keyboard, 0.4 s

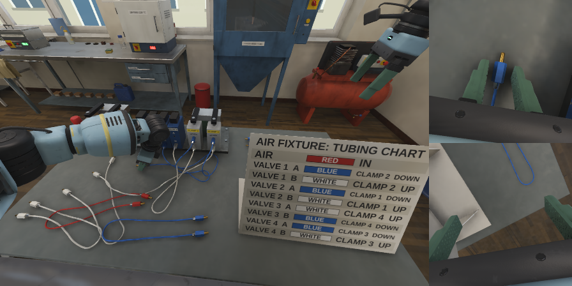R 408 180 419, -16 98 7, 39 0 92, 110. L -294 494 390, -50 86 -2, -5 -1 100, 31. Base. Head 5 44. Camera 1370, 0 69 72, 100 0 0

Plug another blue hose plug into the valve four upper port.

L> f1 x31
